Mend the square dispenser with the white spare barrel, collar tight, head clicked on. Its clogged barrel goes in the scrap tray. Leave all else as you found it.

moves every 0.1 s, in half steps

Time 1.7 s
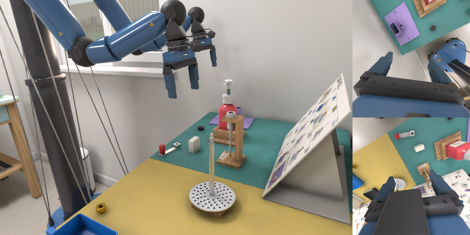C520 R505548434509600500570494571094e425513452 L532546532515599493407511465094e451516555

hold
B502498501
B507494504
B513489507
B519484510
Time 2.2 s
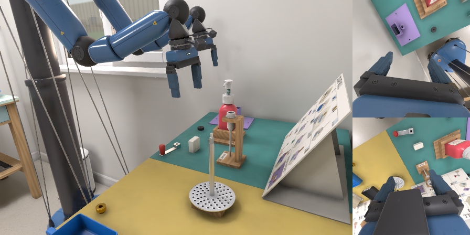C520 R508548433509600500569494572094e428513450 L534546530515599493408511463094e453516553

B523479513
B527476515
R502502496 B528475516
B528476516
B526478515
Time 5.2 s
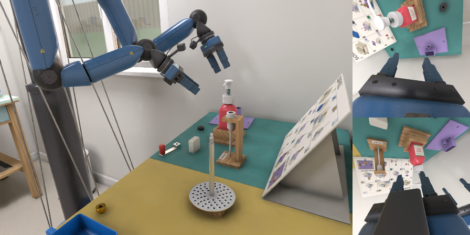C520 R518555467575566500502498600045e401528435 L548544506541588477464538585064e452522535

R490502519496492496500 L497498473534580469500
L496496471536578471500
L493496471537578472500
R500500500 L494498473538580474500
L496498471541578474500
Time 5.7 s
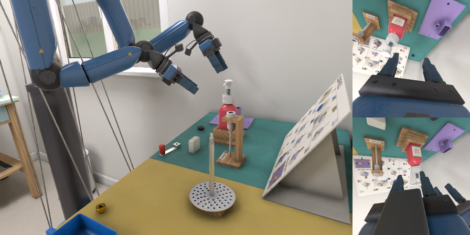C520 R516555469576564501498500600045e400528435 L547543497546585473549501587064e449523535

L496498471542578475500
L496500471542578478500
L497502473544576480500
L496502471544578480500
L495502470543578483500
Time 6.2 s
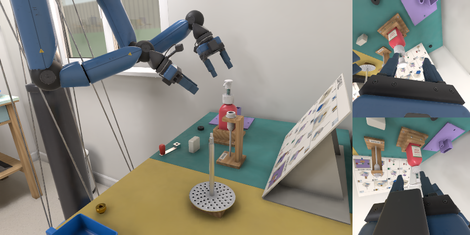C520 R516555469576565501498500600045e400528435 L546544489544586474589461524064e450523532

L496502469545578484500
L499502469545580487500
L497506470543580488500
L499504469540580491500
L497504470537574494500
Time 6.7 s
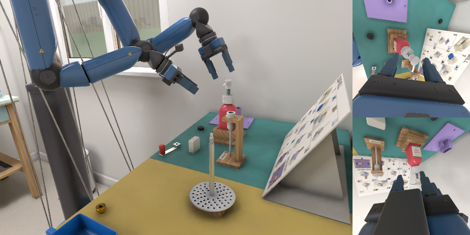C520 R516555469576565501498500600045e400528435 L545545481537591479570458442064e456520526

L499502474532564493500
L498504480523548496500
L499502487514530498500
L499500496506514500500
hold
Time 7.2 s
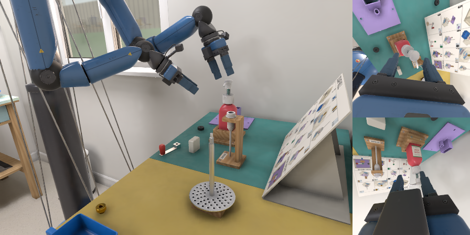C520 R516555469576565501498500600045e400528435 L545546477533593482546468417064e459518523

L500500500500500500500
hold
L500500500501500501500
L503508497505502509500
L506518495510504518500
L509528492514504525500
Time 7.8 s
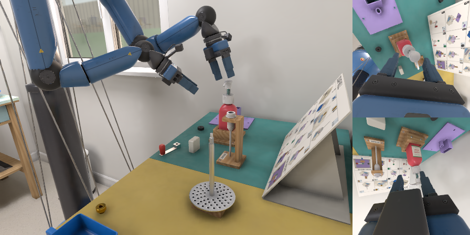C520 R516555469576564501498500600045e400528435 L546548476526595486547475415064e463515521

L512536492517504531500
L512544492517504531500
L510552493514504528500
L504554496509502519500
L500550500505502509500
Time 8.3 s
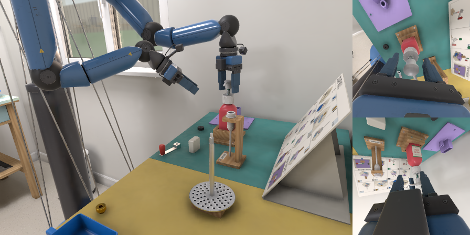C520 R517555469576565501498500600045e400528435 L548561474501600499547499412064e477503513

L499542501
L497532500
L500516500
L500504500
hold
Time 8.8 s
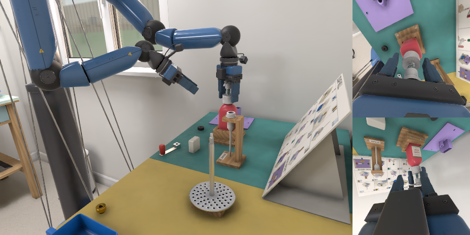C520 R516555469576565501498500600045e400528435 L548568474500600500546500411064e478502512

L500500500500500500460
L500500500500500500460
L500500500500500500460
hold
L500498500500500500460
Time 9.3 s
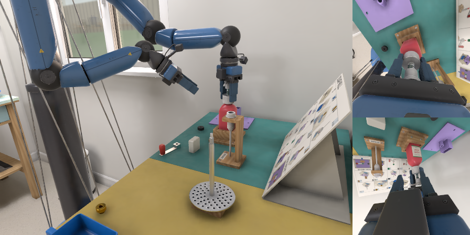C520 R516555469576565501498500600045e400528435 L548568474500600500546500411042e478502512

L500498500500500500490
L500498500500500500490
L500498500500500500490
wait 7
L500496500
hold
hold
L500496500500456500500
L500496500500412500500
L500496500500398500500
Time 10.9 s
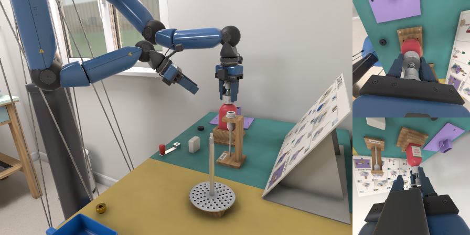C520 R516555469576565501498500600045e400528435 L548568474500600500573500431042e478502512

L500496500500398500500
L500496500500398500500
L500496500500398500500
L500496500500398500500
L500496500500398500500
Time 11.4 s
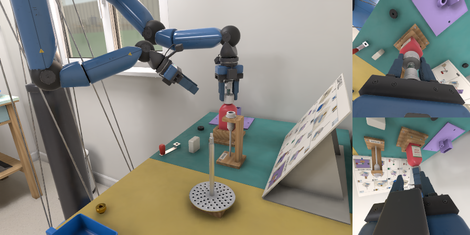C520 R516555469576565501498500600045e400528435 L548568474500600500598500521042e478502512

L500496500500398500500
L500496500500398500500
L500496500500398500500
L500496500501398501500
L500496500501398501500
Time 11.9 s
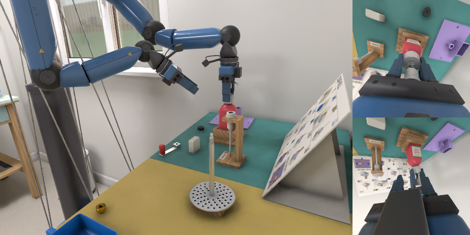C520 R516555469576565501498500600045e400528435 L548568474500600500537500593042e478502512

L500496500501398501500
L500496500501398501500
L500496500500398500500
L500496500501398501500
L500496500501398501500
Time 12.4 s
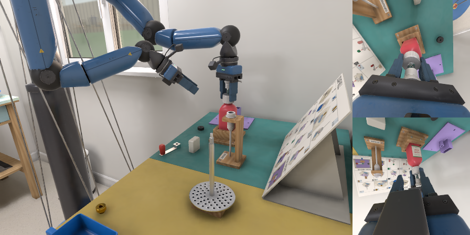C520 R516555469576565501498500600045e400528435 L548568474500600500444500583042e478502512

L500496500500398500500
L500496500500398500500
L500496500501398501500
L500496500501398501500
L500496500500398500500
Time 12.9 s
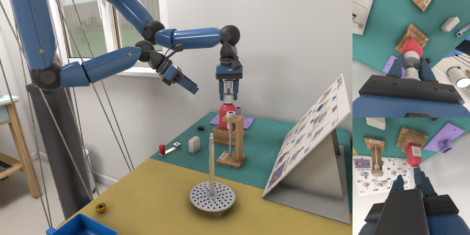C520 R516555469576565501498500600045e400528435 L548568474500600500400500510042e478502512

L500496500500398500500
L500496500500398500500
L500496500500404500510
L500496500500440500500
hold
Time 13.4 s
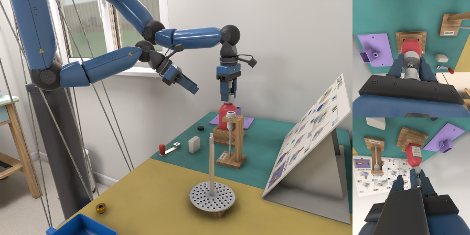C520 R516555469576565501498500600045e400528435 L548568474500600500433500425042e478502512

hold
L499500501499508501500
L499502501500544500500
L499502501500584500500
L499500499500602500500
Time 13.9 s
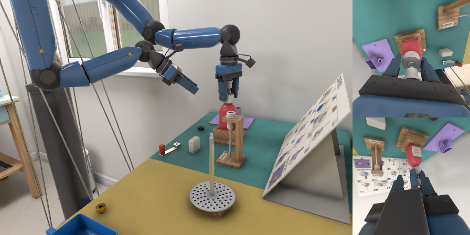C520 R516555469576565501498500600045e400528435 L548567474500600500413500451052e478502512

L499498499500606500500
L499498499500606500500
L499500501500606500500
L499500501500606500500
L500500500500606500500
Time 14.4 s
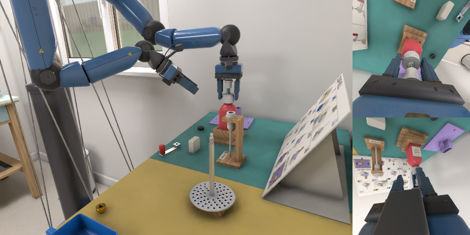C520 R516555469576565501498500600045e400528435 L548567474500600500412500547052e478502512

L500498500500604500500
L500500500500606500500
L500500500500606500500
L500498500500604500500
L499498501500604500500
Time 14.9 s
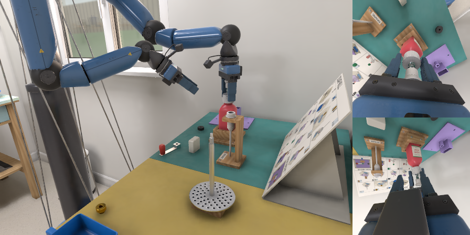C520 R516555469576565501498500600045e400528435 L548567474500600500483500599052e478502512

L499500501500606500500
L500500500500606500500
L500500500500606500500
L500500500500606500500
L500500500500598500500
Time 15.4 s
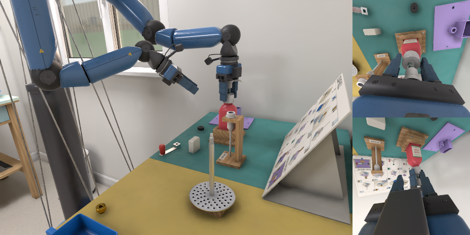C520 R516555469576565501498500600045e400528435 L548567474500600500581500559052e478502512

L500498500500560500500
L500498500500520500500
hold
L500500500500500500460
L500500500500500500460
L499500499500500500460
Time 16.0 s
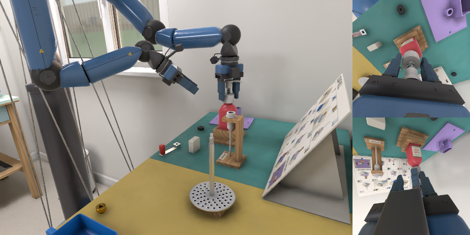C520 R516555469576565501498500600045e400528435 L548567474500600500594500535052e478502512

hold
L499498501
L499498501500500500490
L499498501500500500490
L499498501500500500490
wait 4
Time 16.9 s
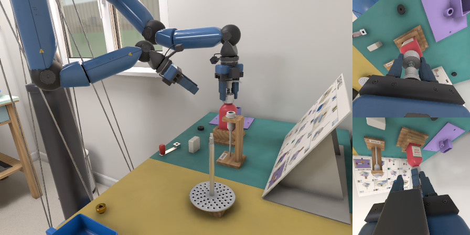C520 R517555469576565501498500600045e400528435 L548567474500600500594500535042e478502512

L499498501500454500500
L499498501500410500500
L499498501500396500500
L499498501500396500500
L499498501500396500500
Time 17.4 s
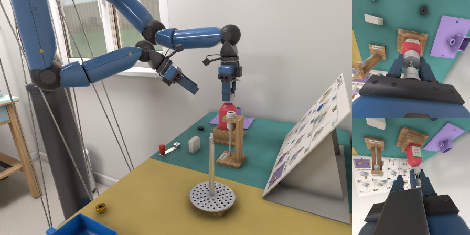C520 R517555469576565501498500600045e400528435 L548567474500600500546500589042e478502512

L499498501500394500500
L497498500501394501500
L497498500501394501500
L497498500500394500500
L499498499500394500500
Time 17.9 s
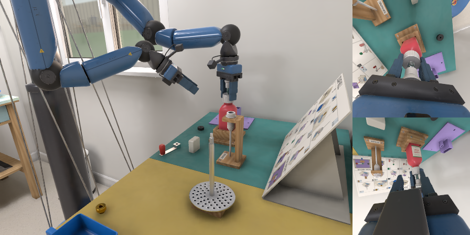C520 R517555470576565501498500600045e400528435 L548567474500600500458500591042e478502513

L499498499501396501500
L499498499500396500500
L499498499500394500500
L499498499501394501500
L499498499500394500500
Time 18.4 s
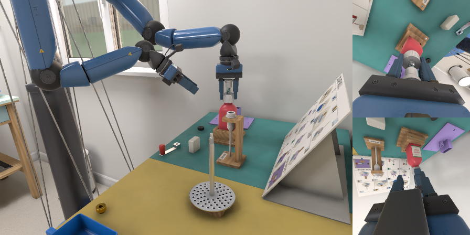C520 R516555470576565501498500600045e400528435 L548567475501600500400501503042e478503512

L500498497500394500500
L500498497499394501500
L500498497499402501510
L501498499500440500500
hold
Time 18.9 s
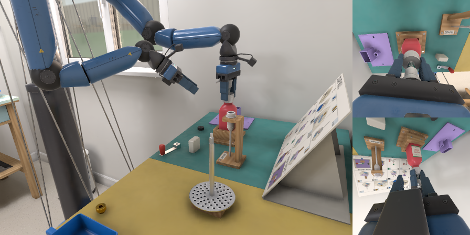C520 R516555470576564501498500600045e400528435 L548567474501600500433501426042e478503512

L501498499499498501500
L500500500
L500500500500500500500
L500500500500506500500
L499500501500544500500
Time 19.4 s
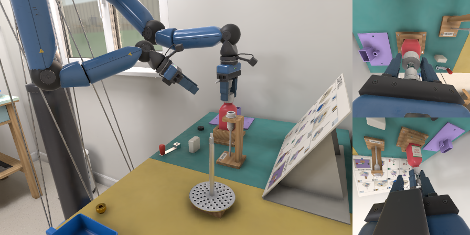C520 R516555469576565501498500600045e400528435 L548567474500600500433500426052e478502512

L499498501500586500500
L500498500500602500500
L500500500500604500500
L500500500500606500500
L500500500500606500500
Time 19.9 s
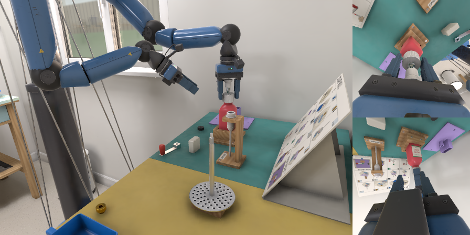C520 R516555469576565501498500600045e400528435 L548567474500600500400500498052e478502512

L500500500500606500500
L500500500499606501500
L499498499499606501500
L500498500500604500500
L499500501500604500500
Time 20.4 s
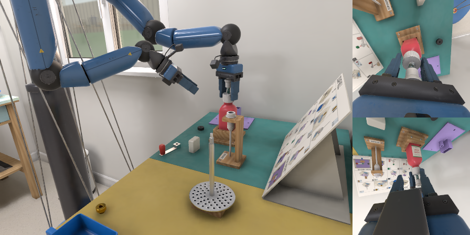C520 R516555469576565501498500600045e400528435 L548567474500600500454500589052e478502512

L499500501500606500500
L500500500500606500500
L500500500500606500500
L500498500500606500500
L500498500500604500500
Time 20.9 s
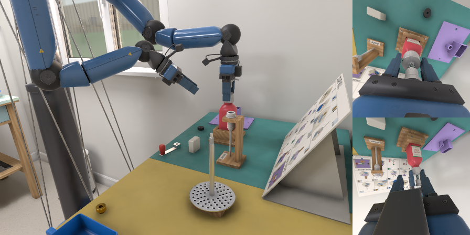C520 R516555469576565501498500600045e400528435 L548567474500600500551500586052e478502512

L499500499500604500500
L499500499500606500500
L499500501500606500500
L500498500500604500500
L500500500500604500500
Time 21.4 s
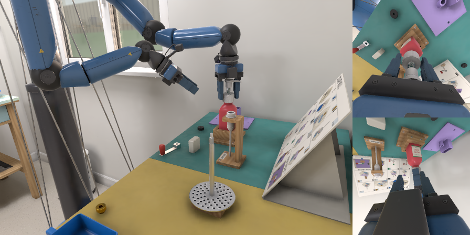C520 R516555469576565501498500600045e400528435 L548567474500600500600500503052e478502512

L500500500500606500500
L499500501500606500500
L500498500500598500500
L500498500500560500500
hold
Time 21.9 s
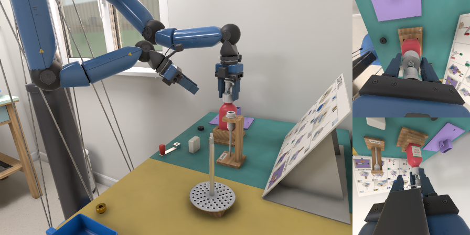C520 R516555469576565501498500600045e400528435 L548567474500600500567500426052e478502512

L500500500500504500500
L500500500500500500460
L500500500500498500460
L499500501500500500460
L499498501500500500460
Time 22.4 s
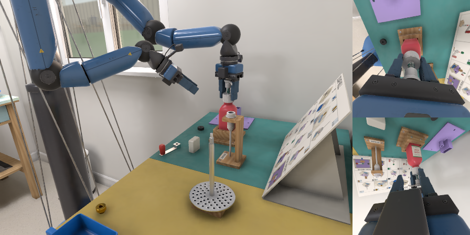C520 R516555469576565501498500600045e400528435 L548567474500600501566500425043e478502512

L500498500500500500490
L500498500500500500490
L500498500499500499490
hold
hold
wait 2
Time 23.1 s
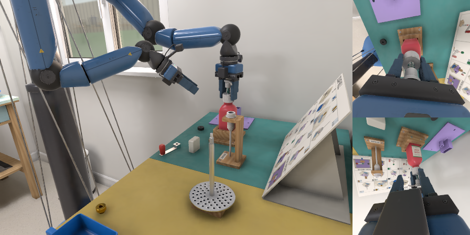C520 R516555469576565501498500600045e400528435 L548567474500600500566500425042e478502512

L500498500500454500500
L500498500500410500500
L500498500500396500500
L500498500500396500500
L500498500500396500500
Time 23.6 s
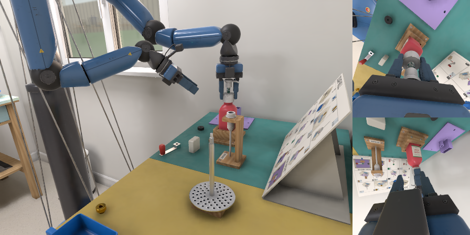C520 R516555469576565501498500600045e400528435 L548567474500600500600500498042e478502512

L500498500500394500500
L500498500500394500500
L500498500500394500500
L500498500500394500500
L500498500500394500500
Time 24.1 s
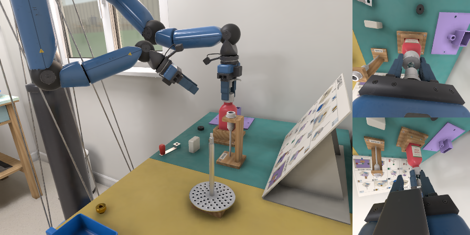C520 R516555469576565501498500600045e400528435 L548567474500600500554500584042e478502512

L500498500500394500500
L500498500500396500500
L500498500500396500500
L500498500501394501500
L500498500501394501500
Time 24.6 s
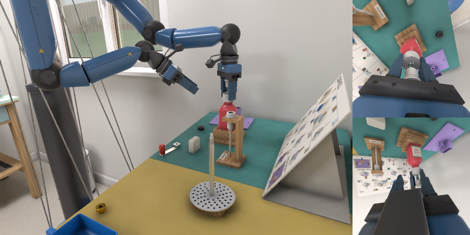C520 R516555469576565501498500600045e400528435 L548566474500600500458500591042e478502512

L500498500500394500500
L500498500500396500500
L500498500501394501500
L500498500501394501500
L500498500500394500500
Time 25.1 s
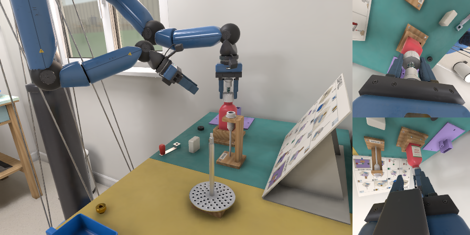C520 R516555469576564501498500600045e400528435 L548566474500600500401501513042e478502512

L500498500500396500500
L500500500501396501500
L500500500500394500500
L499498499500402500500
L500492500500440500500
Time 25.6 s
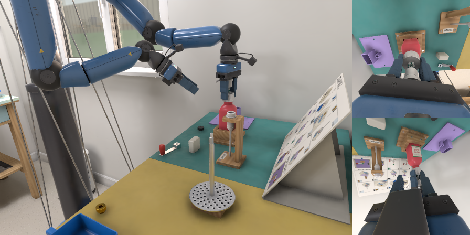C520 R516555469576565501498500600045e400528435 L548566474500600500431500428042e478502512

L500484500500478500500
L500474500
L500468500
L499462501
L497460500
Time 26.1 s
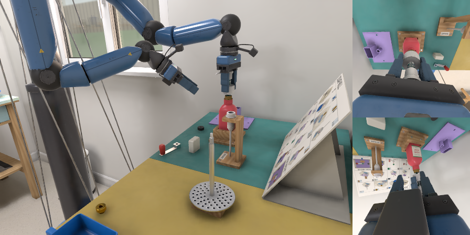C520 R516555469576565501498500600045e400528435 L548558474500600500434500425042e478502512

L497464500
L500472500
L500484500
L500494500
hold
hold
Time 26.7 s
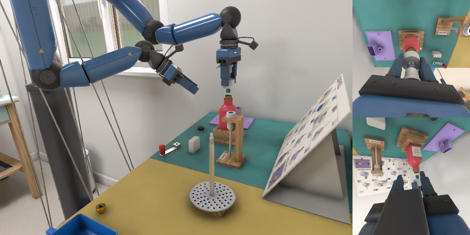C520 R516555469576565501498500600045e400528435 L548553474500600500434500425042e478502512

L500498500
L503498503
L509498516
R504500502 L518500532
R518498505500506497500 L531500553
R539498511499512496500 L541502570
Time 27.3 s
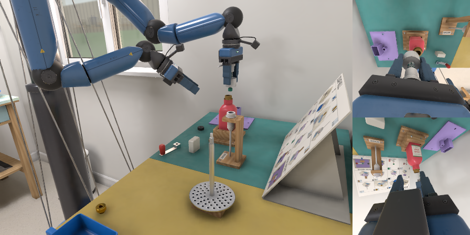C520 R518555470577564500500500600045e402528436 L552553481500600500434500425042e480501515

R567498518498516491500 L545504580500502500500
R591498524498520489500 L545506583
R596500524499520487500 L544504579
R588502521499518487500 L541502570
R567514509500512492500 L531502553
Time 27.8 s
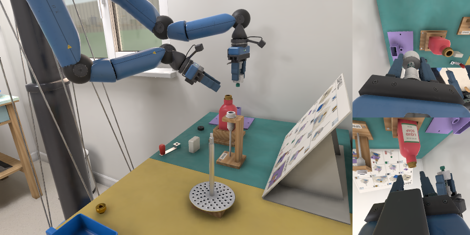C520 R541555475582556485517501598045e422525446 L565554502500600500433500425042e488497524

R548526500 L519500534501502499500
R532528493 L506498516
R520522493499500499500
R512514495 L499498499
R504506499
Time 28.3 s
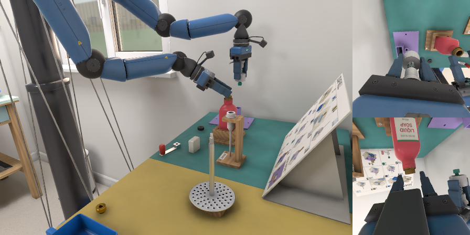C520 R550561474582554483520500598045e430523449 L567554507500600500433500426042e490496526

hold
hold
R500500500
hold
hold
R500504500
